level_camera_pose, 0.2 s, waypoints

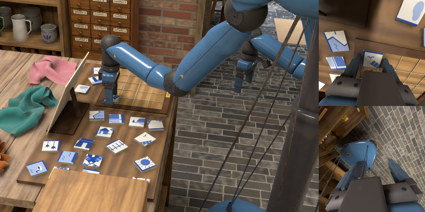R 393 922 1555, 0 100 0, 57 0 82, 94. L -141 937 1445, 0 100 0, 14 0 99, 65. Base. Camera 983, 3 56 83, 100 -5 0
R598730639500600500557500582094 L465734611500600500514500599065 B500500500

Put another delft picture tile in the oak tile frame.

hold
